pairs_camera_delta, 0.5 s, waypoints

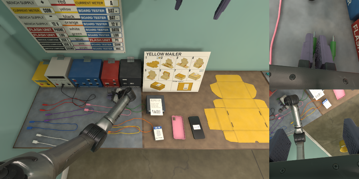R 172 -224 329, 0 48 88, 90 38 -21, 94. L -179 54 878, -83 11 54, 19 -86 47, 9. Base. Camera 823, 0 -48 -88

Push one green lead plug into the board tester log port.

R: position x=+0 y=+0 z=+0 | L: position x=-24 y=-31 z=-46 rotation rx=-0.1 ry=+9.7 rz=+17.8 grip=-9 | base forward=+0 left=+0 turn_left=+0.0
